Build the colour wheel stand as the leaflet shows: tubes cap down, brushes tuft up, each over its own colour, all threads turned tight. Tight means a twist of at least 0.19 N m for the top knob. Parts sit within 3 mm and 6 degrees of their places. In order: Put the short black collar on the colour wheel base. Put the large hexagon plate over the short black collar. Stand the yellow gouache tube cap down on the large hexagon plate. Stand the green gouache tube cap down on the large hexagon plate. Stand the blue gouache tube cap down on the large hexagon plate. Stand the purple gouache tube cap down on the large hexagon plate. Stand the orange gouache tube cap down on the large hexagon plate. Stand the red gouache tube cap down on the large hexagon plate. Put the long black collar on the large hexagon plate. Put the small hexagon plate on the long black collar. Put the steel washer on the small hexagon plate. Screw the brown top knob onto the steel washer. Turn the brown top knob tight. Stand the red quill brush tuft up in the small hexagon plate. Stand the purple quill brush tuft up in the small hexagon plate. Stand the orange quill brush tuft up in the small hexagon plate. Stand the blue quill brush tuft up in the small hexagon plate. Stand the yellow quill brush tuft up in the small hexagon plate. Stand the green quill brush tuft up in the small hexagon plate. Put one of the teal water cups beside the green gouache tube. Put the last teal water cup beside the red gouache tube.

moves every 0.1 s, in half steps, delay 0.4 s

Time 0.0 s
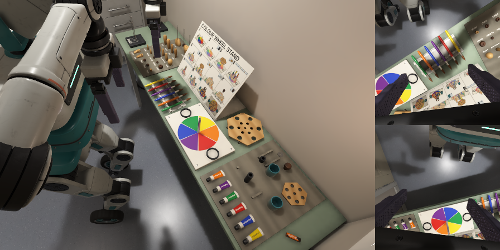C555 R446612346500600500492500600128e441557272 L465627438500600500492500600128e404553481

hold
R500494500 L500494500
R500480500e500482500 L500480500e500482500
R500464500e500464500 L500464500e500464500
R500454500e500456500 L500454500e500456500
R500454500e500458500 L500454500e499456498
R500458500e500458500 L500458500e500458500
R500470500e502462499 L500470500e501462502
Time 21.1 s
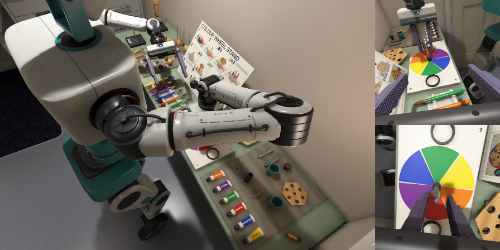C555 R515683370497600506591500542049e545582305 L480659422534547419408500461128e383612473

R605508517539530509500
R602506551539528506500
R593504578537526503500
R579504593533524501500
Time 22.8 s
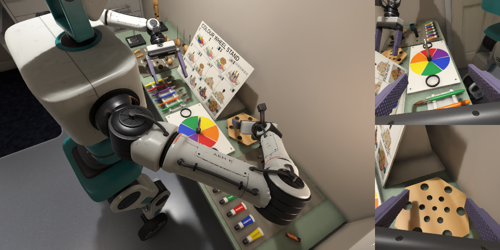C555 R566686384505571571600500493118e540598277 L480659422534547419408500461128e383612473

R498526501500498500500
R502516499500500500477
R500506500500500500500
hold
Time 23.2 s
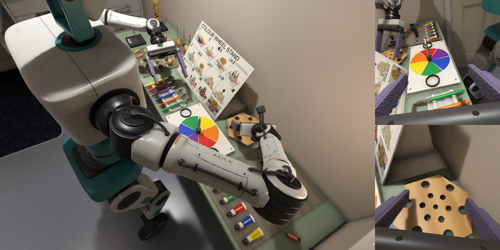C555 R566690384504571571600500495118e540601278 L480659422534547419408500461128e383612473

hold
R500498500
R500490500
R500478500
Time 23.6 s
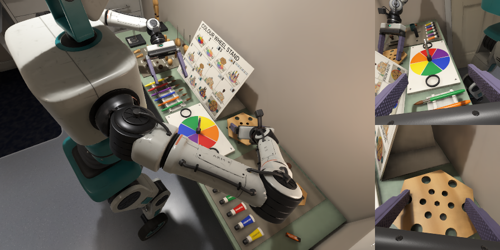C555 R566694384503571571600500496106e539604279 L480659422534547419408500461128e383612473

R500456500
R500434500
R500410500e499450481
R499394498e494448475
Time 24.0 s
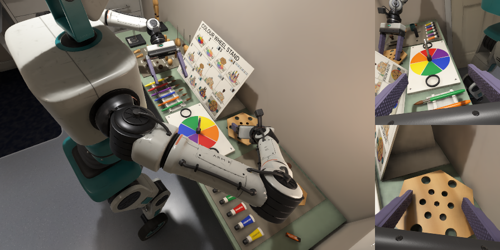C555 R566693384503571571600500496105e539604279 L480659422534547419408500461128e383612473

R496384498500498500500e489456468
R491384494500494500500e483468467
R474406482500484500500e480482463
R452434468501474502500e476494458
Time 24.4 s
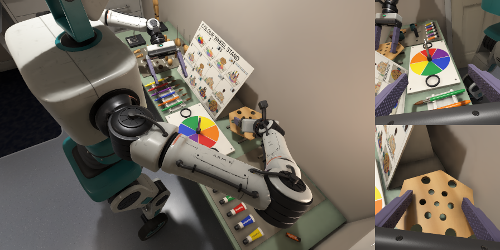C555 R566679384503571571600500496105e539595275 L480659422534547419408500461128e383612473

R424470454501458502500e475504459
R398500446500444500500e479508468
R378518456501434502500e490508487
R370524472501430502500
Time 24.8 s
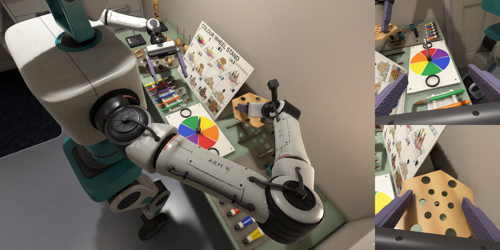C555 R563655382500571570600499501105e536588268 L480659422534547419408500461128e383612473

R369526495498430501500
R373526517498432501500
R393526527500444500500
R419524528501458502500
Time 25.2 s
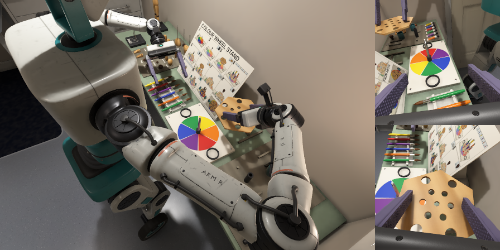C555 R542653372473571565592499539105e531589261 L480659421534547419408500461128e383612473

R449522518501474502500
R474518509500486500500e511500529
R491508504
hold
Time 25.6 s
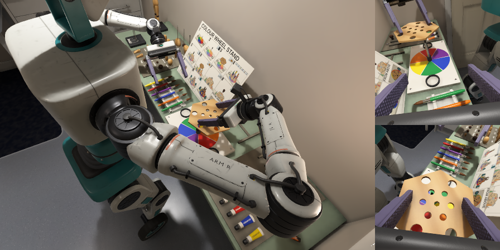C555 R516659374446571544563500578105e538590273 L480659422534547419408500461128e383612473

R500500500
hold
hold
R500504500
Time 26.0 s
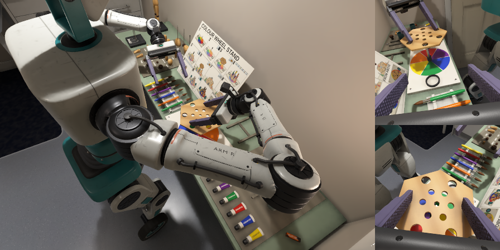C555 R508662377440571537552500586105e542591281 L480659422534547419408500461128e383612473

R500510500
R500518500
R500524500
R500528500
R500534500
R500546500
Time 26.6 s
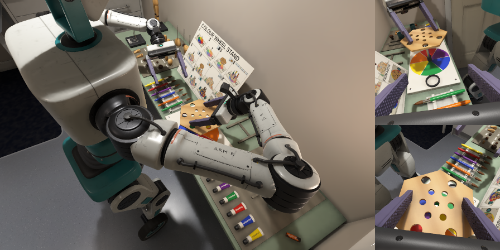C555 R508663377440571537552500585105e542592281 L480659422534547419408500461128e383612473

R500558500
R500564500
R500562500
R500546500e502516516
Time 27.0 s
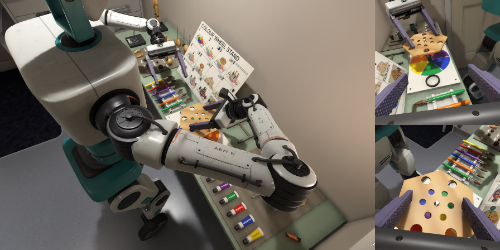C555 R508670377440571537552500585105e542594283 L480659422534547419408500461128e383612473

R500526500
R500510500
hold
hold
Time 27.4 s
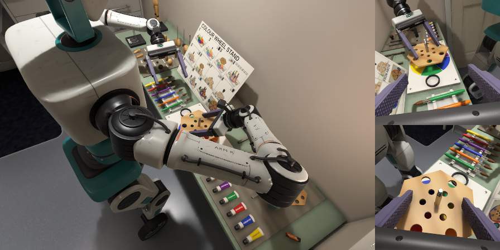C555 R508683377439571537552500585105e542600286 L480659422534547419408500461128e383612473

R500500500500500500513
hold
hold
hold
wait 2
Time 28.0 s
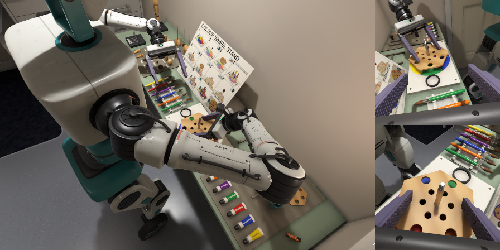C555 R508686377440571537552500585105e542601287 L480659422534547419408500461128e383612473

R500496500
R500486500
R504474495499504498500
R508464487496510495500
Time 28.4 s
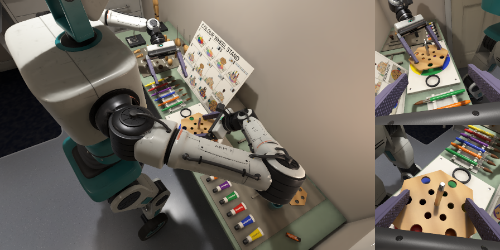C555 R508686377440571537552500585118e542601287 L480659422534547419408500461128e383612473

R519464469491520492500
R536472444485534484500
R548484417476546478460
R557494398471558477460
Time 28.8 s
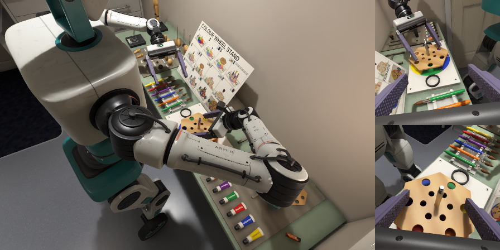C555 R509682376441572538554500584118e542600285 L480659422534547419408500461128e383612473

R563500386465566476460
R562502379460568480500
R563504376456568485500
R562506375453568490460
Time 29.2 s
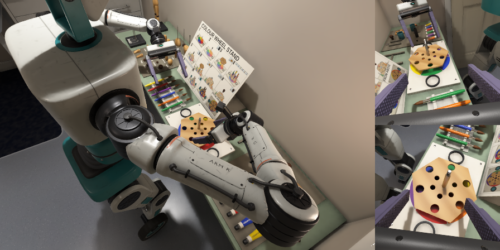C555 R517677362464584541576501565118e536592268 L480659422534547419408500461128e383612473

R559506372452568496460
R555510370452566503500
R550514369454566509500
R546518371455568513500
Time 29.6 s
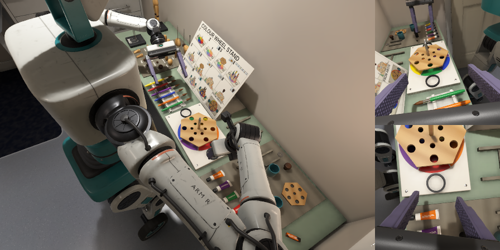C555 R531677335494597525598501518078e521591249 L480659422534547419408500461128e383612473

R543518373456568518500
R541518377459566525500
R537516385464562529500
R533514396470558527500
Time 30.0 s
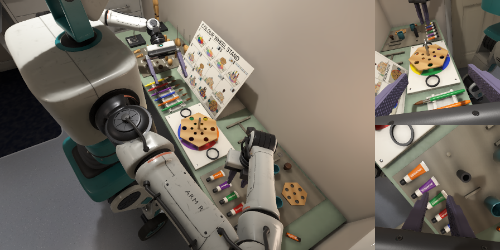C555 R542680307496600493594502466038e517591246 L480659422534547419408500461128e383612473

R525510419477546522500e535498537 Le500502500
R518506447485532516500e529496533
R513500470492518509500
hold
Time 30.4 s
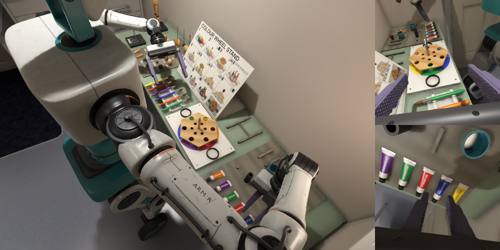C555 R551683282469592475566502425038e522591250 L480659422534547419408500461128e383612473

hold
hold
hold
R502514499500502500500
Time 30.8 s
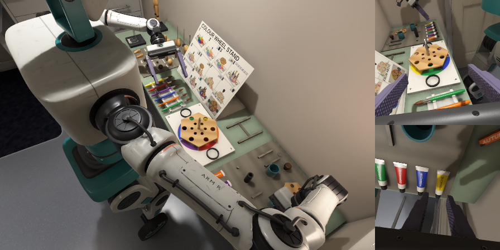C555 R554684271453585475548500412038e528591256 L480659422534547419408500461128e383612473

R502530496500504500500
R502542496500504500500
R502548499
R502538499500502500500
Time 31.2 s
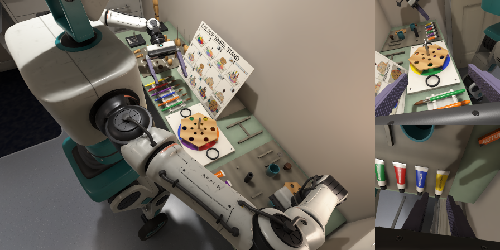C555 R554685271454585474549500413038e528591256 L480659422534547419408500461128e383612473

R500522500500502500474
hold
hold
hold
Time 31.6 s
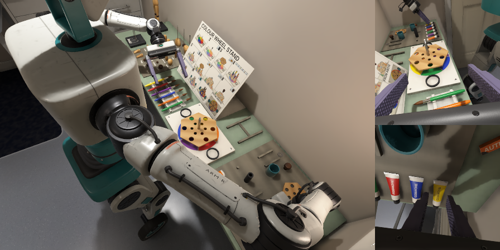C555 R555694271453585475546500411038e531593260 L480659422534547419408500461128e383612473

hold
R500490500
R501478502502498499500
R503466510503496498500
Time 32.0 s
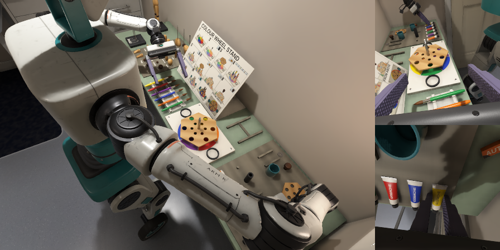C555 R555696271452585476546500411022e532594262 L480659422534547419408500461128e383612473

R501456524509494498500
R503454555522486496500
R505456581532480493500
R504462606540474490500
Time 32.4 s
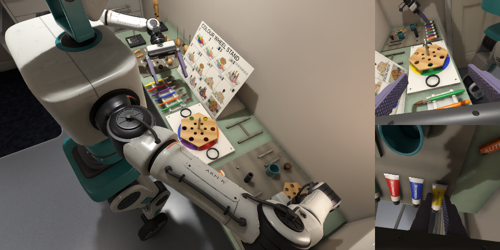C555 R555692271453585476547501412022e531593260 L480659422534547419408500461128e383612473

R500470624548472487500
R493472632550472488500
R490470634549474489500
R486474635549478489500
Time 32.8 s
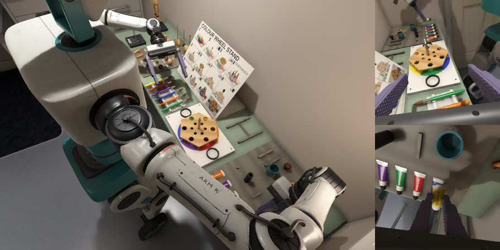C555 R556683285460591487557514419022e527591255 L480659422534547419408500461128e383612473

R478478635549480489500
R473480635549482489500
R468484635549482489500
R464486633550484488500
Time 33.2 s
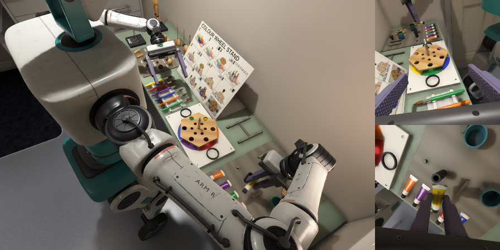C555 R554676314469594513575533442022e525591253 L480659422534547419408500461128e383612473

R460486631550488488500
R459484630550492488500e516506518
R456484629550494488500e521504525
R452482627552498486500
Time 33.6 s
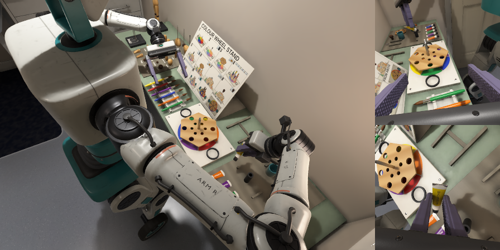C555 R548672344473587542585542468022e526591255 L480659422534547419408500461128e383612473

R452480620552502486500
R461482591543506488500
R474488562530508490500
R478490548524510492500
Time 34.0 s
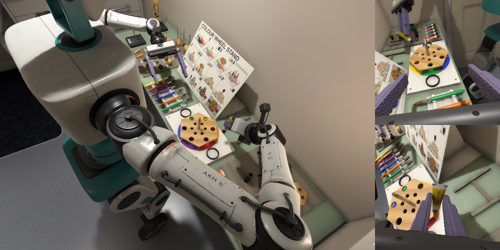C555 R538669372477568570591541490022e530592259 L480659422534547419408500461128e383612473

R477490547522510493500
R476490548524512492500
R473488545523524488500
R471486541523536483500
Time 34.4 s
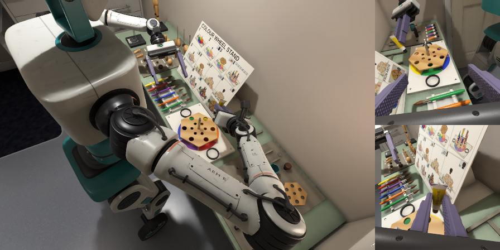C555 R531665391485547587594534497022e533599265 L480659422534547419408500461128e383612473

R471490521516544481500e470586517
R475508486498552477500e463586517
R480532453479550478500e455580513
R484550437470538483500e459562508
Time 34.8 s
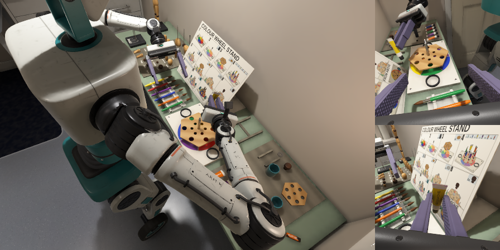C555 R525662401502532595595528489022e531613266 L480659422534547419408500461128e383612473

R490554443472526489500
R494542465481514494500
R497524482489506498500
R500512493
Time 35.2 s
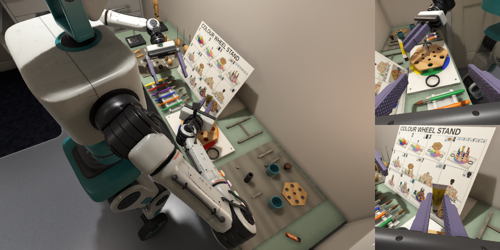C555 R520666396539533586589510455022e523631270 L480659422534547419408500461128e383612473

hold
hold
hold
R498502501
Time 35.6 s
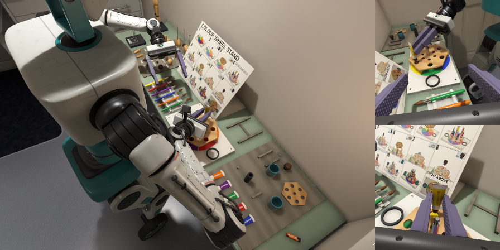C555 R518673389549542577584500446022e519636270 L480659422534547419408500461128e383612473

R498508501
R498518501
R498524501
R498526501
R500526500
R500524500
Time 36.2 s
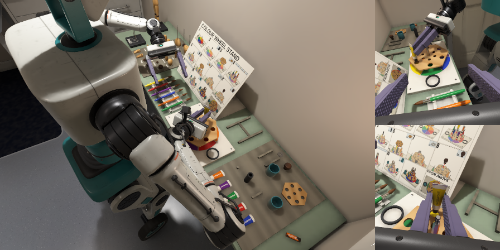C555 R518675389549542577584501446022e519637271 L480659422534547419408500461128e383612473

R500522500
R500516500
R500510500
hold
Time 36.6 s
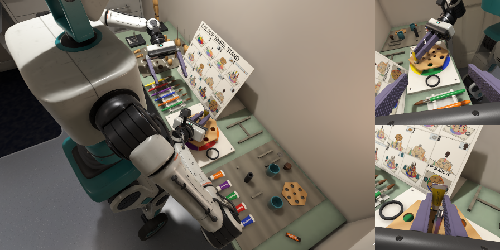C555 R518679389549542577584501446022e517638271 L480659422534547419408500461128e383612473

hold
hold
R500500500499500498515
hold
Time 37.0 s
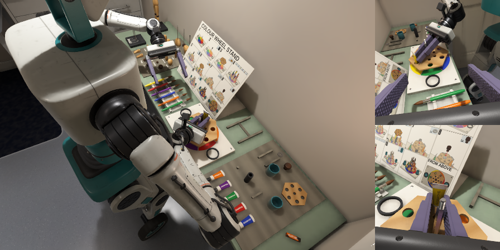C555 R518684389549542577584501446022e516639271 L480659422534547419408500461128e383612473

hold
hold
hold
hold
R499496496
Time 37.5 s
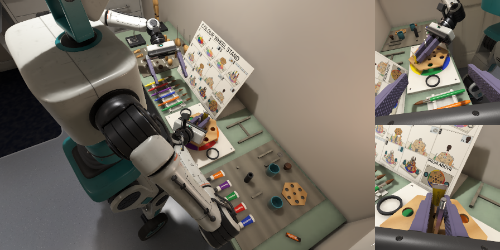C555 R518684389549542576584500446034e516640271 L480659422534547419408500461128e383612473

R496490491
R492476489503498500500
R486458491505496504500
R486442508513492510500
R492430536522484516500
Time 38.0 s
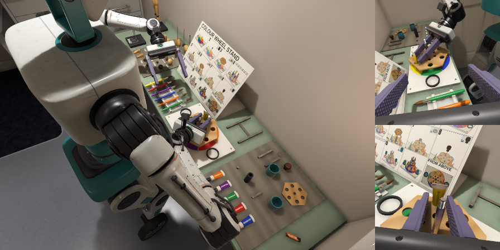C555 R518683389549542577584500446037e516639271 L480659422534547419408500461128e383612473

R494430562529470526496
R490440577530456537500
R490456564520454540500
R494478532505462534500
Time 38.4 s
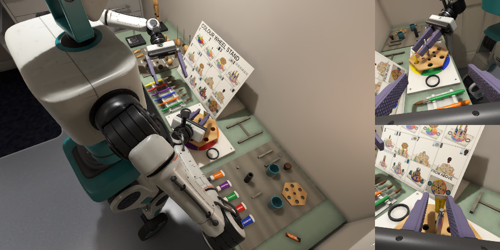C555 R515673389543539582587508451037e518635267 L480659422534547419408500461128e383612473

R494492509497470527500
R495496504495472524500
R496496501492472523500
R500500490489478518500
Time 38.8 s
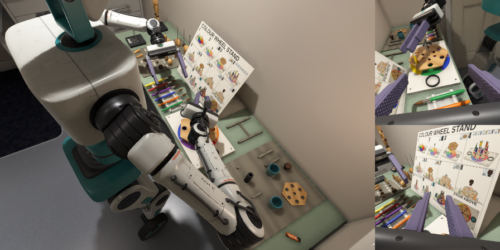C555 R514661403507530595591538481033e525625268 L480659422534547419408500461128e383612473

R505506479484484515500
R505508474481488511500
R507506475481488511500e519432519
R505506474481488511500e513442518
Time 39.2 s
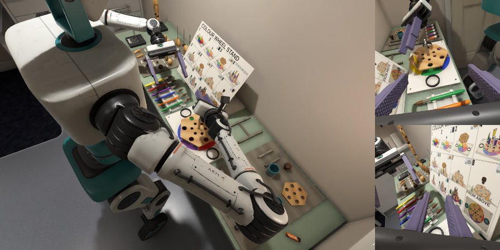C555 R512660403482533592585553497033e534613271 L480659422534547419408500461128e383612473

R505508474480488510500e510450517
R508510464476488511500e506450515 Le498498501
R516520434461488514500e502438509
R529526404446488518500e497440502
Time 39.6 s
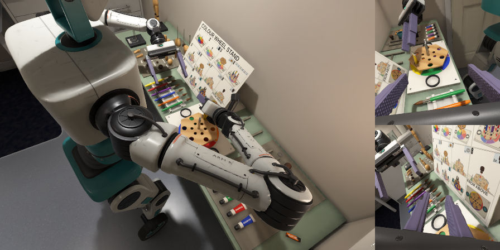C555 R514662398469543585579561498033e539597275 L480659422534547419408500461128e383612473

R536532384437494516500e492454493
R540540373434500512500e491476484
R542540369434506509500e489498476
R543538366436510508500e489516471
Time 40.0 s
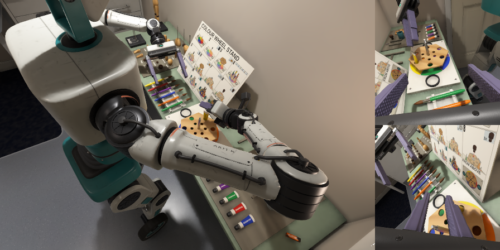C555 R516665386457558570573567489033e540585277 L480659422534547419408500461128e383612473

R540536366436514505500e489524471
R536534364435518503500e491526477
R533532363437520502500e491528477
R529530364438522501500e491528482
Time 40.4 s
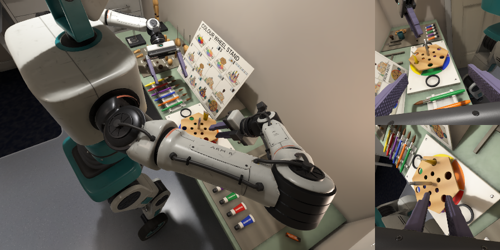C555 R525673358452579537566561455033e538580273 L480659422534547419408500461128e383611473

R525526372443522500500e494528485
R520522386447520499500e494526489 Le502504499
R513516413459516498500
R507512445473510497500
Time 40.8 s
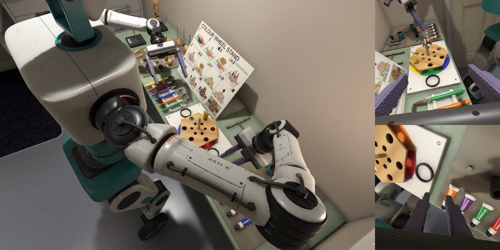C555 R533680328453588504555533424033e535586267 L480659422534547419408500461128e383611473

R503506473487504500500
R500502490496502501500
R499500498
hold
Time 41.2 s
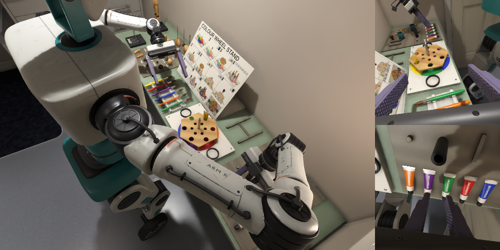C555 R537684306452586481543504410033e533590264 L480659422534547419408500461128e383612473

hold
hold
R502514499500496500500
R502530496500494500500
R504542495500494500500
